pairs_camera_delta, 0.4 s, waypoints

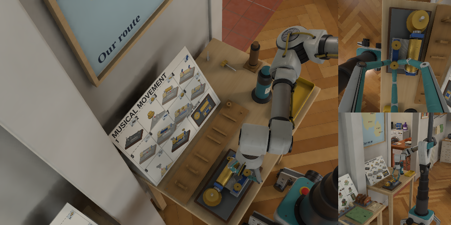R 265 204 1285, 12 46 88, -48 -75 45, 21, tips 0 -18 198, 15 8 198, -15 8 198. Base. Camera 2134, -12 -45 -88

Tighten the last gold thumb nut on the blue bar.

position x=+0 y=+0 z=+0 rotation rx=+1.8 ry=+5.9 rz=+11.4 grip=-15 thumb thumb_x=+0 thumb_y=+13 thumb_z=-4 index index_x=-18 index_y=-8 index_z=-7 middle middle_x=+16 middle_y=-12 middle_z=-7 | base forward=+0 left=+0 turn_left=+0.0
